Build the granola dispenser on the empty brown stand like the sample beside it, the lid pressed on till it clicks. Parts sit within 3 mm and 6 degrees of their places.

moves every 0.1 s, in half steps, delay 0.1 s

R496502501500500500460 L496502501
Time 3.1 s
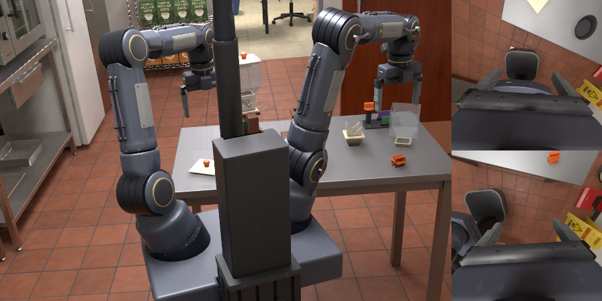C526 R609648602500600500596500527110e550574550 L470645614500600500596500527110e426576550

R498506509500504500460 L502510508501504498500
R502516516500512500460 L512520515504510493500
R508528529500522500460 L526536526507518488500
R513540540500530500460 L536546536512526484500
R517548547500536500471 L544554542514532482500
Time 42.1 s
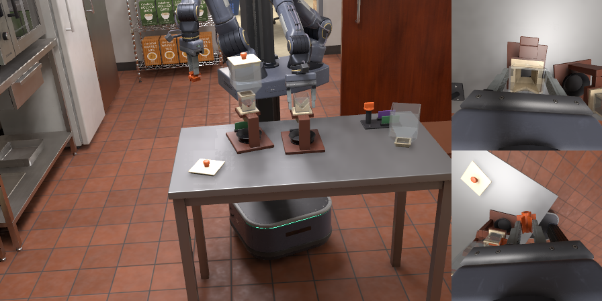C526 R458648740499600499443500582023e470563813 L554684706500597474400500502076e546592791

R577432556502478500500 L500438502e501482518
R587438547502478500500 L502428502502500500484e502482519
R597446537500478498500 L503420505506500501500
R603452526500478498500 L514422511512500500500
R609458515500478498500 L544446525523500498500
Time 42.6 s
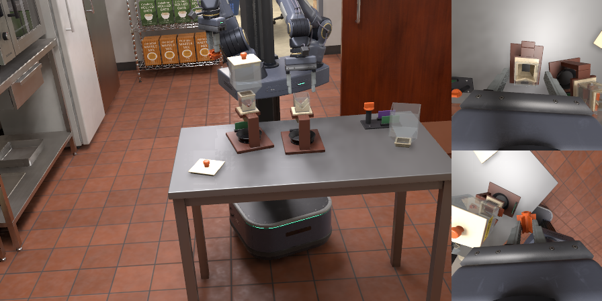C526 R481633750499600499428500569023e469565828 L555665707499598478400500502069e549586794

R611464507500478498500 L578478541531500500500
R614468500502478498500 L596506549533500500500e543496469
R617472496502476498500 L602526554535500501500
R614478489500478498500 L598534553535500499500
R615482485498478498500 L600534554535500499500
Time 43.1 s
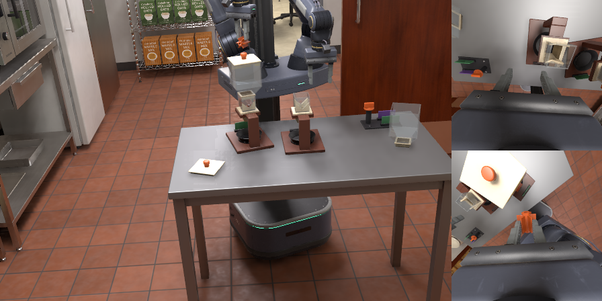C526 R507626750499600500416499554023e466564819 L576666717500600505400500502060e557585789

R614486479500478498500 L602532552535500499500e543524457
R609494472500478498500 L602532554533500498500e543528455
R606504459500478498500 L602532554533500498500e548532454
R600516448498478500500 L600530554535500501500e550538453
R583530437498478500500 L600530552535500501500
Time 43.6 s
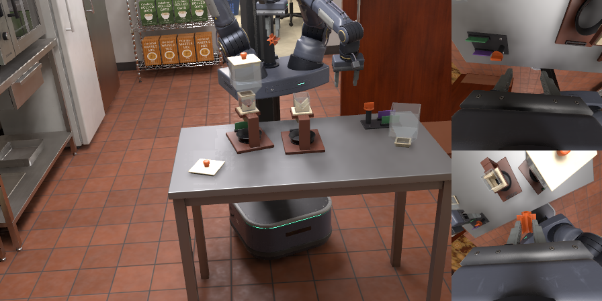C526 R535625741500600501407500537023e470564790 L602675731501594535400500502060e570590778

R567542427498478498500 L600532552535500499500
R548554420498478498500 L589542548533500498500
R535564415498478500500 L576554541533500498500
R524572415498478500500 L550558528527500499500
R519578420498478500500e528548426 L521552516518500499500e516564470
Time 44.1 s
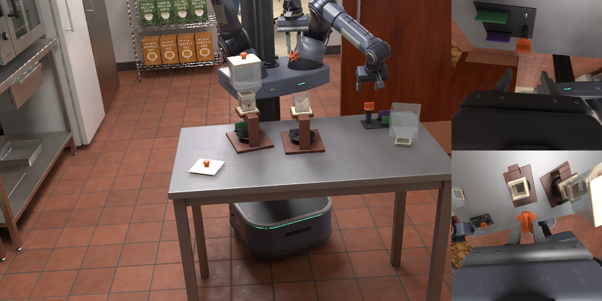C526 R551640719500600500401500515023e485574761 L626688743500577563400500501060e586608764

R516584436498478500500 L504530509510502500500
R511586453498480500500 L499510504
R505572476498488500500
R499548494
R498526502500498498500
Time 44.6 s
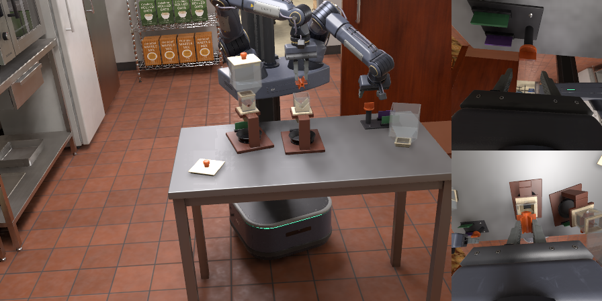C526 R554659708500600500400500502023e489582750 L627692744501574567400500502060e586613762

hold
R500500502500500500500
hold
hold
hold
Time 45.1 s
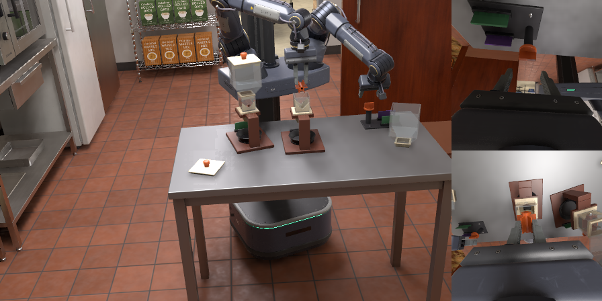C526 R554661708501600500400501501023e489583749 L627692744501574567400500502060e586613762

hold
R499496504
R497494506
hold
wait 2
L502518500498498500500
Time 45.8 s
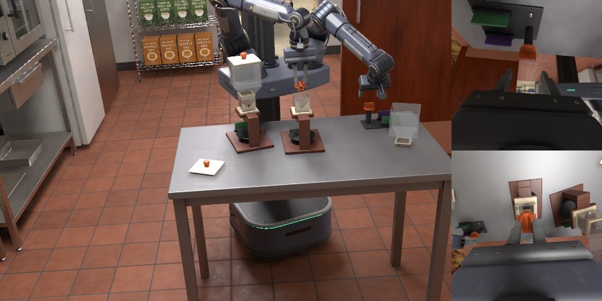C526 R553661708501600500400501501023e488583749 L627692744501574567400500502060e586613762

L502538498
L502548500
L500542502500500500472
L500528502
L500512502
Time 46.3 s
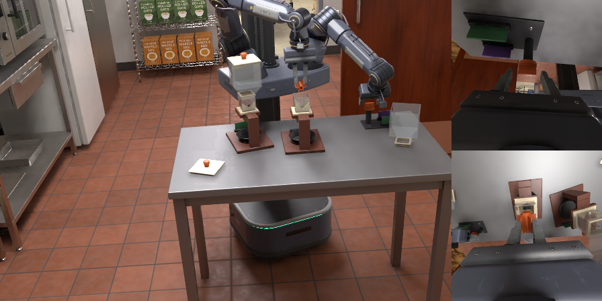C526 R553661708501600500400501501023e488583749 L627702743501575567400500501057e588618760

L500502502
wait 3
L500498502500500500490
hold
hold
R500514500
R502528498
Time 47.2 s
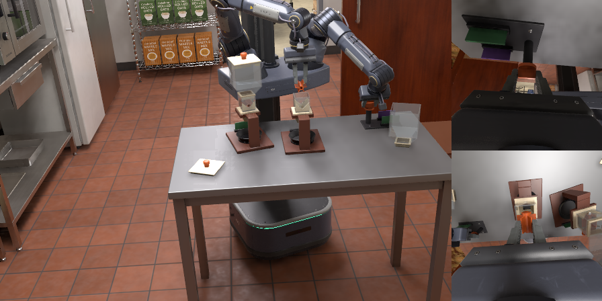C526 R553661708501600500400501501023e488583749 L627703743501575567400500501037e588619760

R500530498
R500522500
R500518502
R500518502
R500510502
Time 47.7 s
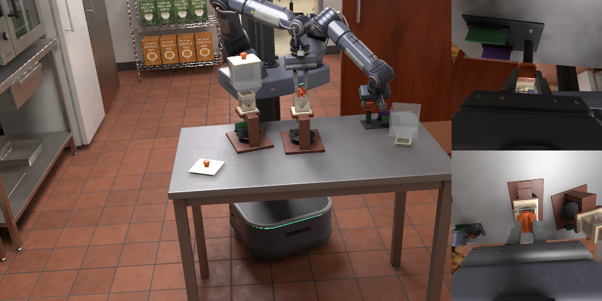C526 R554667708501600500400501501023e489585747 L627703743501575567400500501037e588619760

hold
hold
R499516504 L500480502
R499534504 L500458502
R500544502e504522480 L500442502
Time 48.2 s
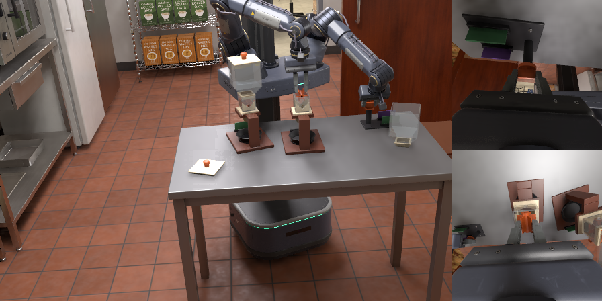C526 R554671708501600500400501501023e490586746 L627700743501575566400500501037e587616761

R500540502 L501436504
R500528502 L500432502498500500500e493466513
R500514502500500500510 L498432502494500499500e489462516
R500504502500500500505 L489436502482500501500
L479442502471500501500
